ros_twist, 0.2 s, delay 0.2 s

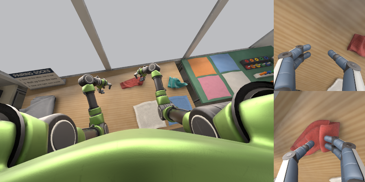R 579 -68 863, 8 23 -97, -34 -91 -24, 26, tips 0 -22 146, 12 21 147, -12 22 147. L 462 242 901, 0 1 -100, 45 -89 -1, 45, tips 0 32 145, 12 -31 146, -12 -31 146. Base. Head -5 66. Camera 93 -5 1653, 40 -4 -91, -9 -100 0

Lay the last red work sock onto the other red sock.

right_twist: {linear: {x: -0.011, y: -0.037, z: -0.024}, angular: {x: 0.27, y: -0.14, z: -0.12}}
right_gripper: {position: 0.016}
right_thumb: {thumb_x: 0.000, thumb_y: 0.013, thumb_z: 0.000}
right_index: {index_x: 0.000, index_y: -0.012, index_z: 0.000}
right_middle: {middle_x: 0.000, middle_y: -0.017, middle_z: 0.000}
left_twist: {linear: {x: 0.000, y: 0.000, z: 0.000}, angular: {x: 0.00, y: 0.00, z: 0.00}}
left_gripper: {position: 0.046}
left_thumb: {thumb_x: 0.000, thumb_y: 0.000, thumb_z: 0.000}
left_index: {index_x: 0.000, index_y: 0.000, index_z: 0.000}
left_middle: {middle_x: 0.000, middle_y: 0.000, middle_z: 0.000}
cmd_vel: {linear: {x: 0.000, y: 0.000}, angular: {z: 0.00}}
head: {pan: 0.00, tilt: 0.00}
